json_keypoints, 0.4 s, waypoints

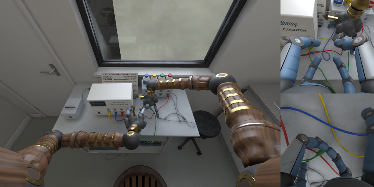R 678 -81 869, 0 1 -100, 60 -80 0, 0, tips 0 -9 162, 116 0 176, -1 10 162, -117 0 177. L 513 21 1039, 82 -7 -57, 40 -63 66, 56, tips 0 38 179, 38 0 179, 0 -38 179, -38 0 179. Base. Head 0 50. Camera 114 0 1744, 64 0 -77, 0 -100 0
{"right": {"points": [677.6, -82.1, 988.8, 671.6, -73.5, 868.8, 683.5, -89.5, 868.7], "thumb": [0.0, -9.2, 162.3], "index": [116.4, 0.0, 176.3], "middle": [-0.5, 9.7, 162.3], "ring": [-116.7, 0.1, 176.7]}, "left": {"points": [414.7, 29.7, 1107.0, 528.5, -2.6, 1064.2, 498.1, 45.5, 1014.1], "thumb": [0.0, 37.8, 178.8], "index": [38.2, 0.3, 178.6], "middle": [0.1, -37.7, 179.0], "ring": [-37.6, -0.2, 178.8]}, "base": [0.0, 0.0, 0.000], "head": [0.001, 0.874]}

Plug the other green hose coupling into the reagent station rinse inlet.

{"right": {"points": [671.3, -82.6, 1007.4, 665.2, -74.0, 887.4, 677.2, -90.0, 887.3], "thumb": [0.0, -2.2, 156.3], "index": [116.0, 0.0, 176.6], "middle": [-0.5, -1.8, 153.3], "ring": [-115.4, 0.1, 176.9]}, "left": {"points": [414.6, 29.5, 1107.2, 528.4, -2.8, 1064.2, 497.9, 45.5, 1014.2], "thumb": [0.0, 37.7, 178.8], "index": [37.9, 0.4, 178.5], "middle": [0.1, -37.6, 179.1], "ring": [-37.8, -0.5, 178.6]}, "base": [0.2, 0.0, 0.000]}
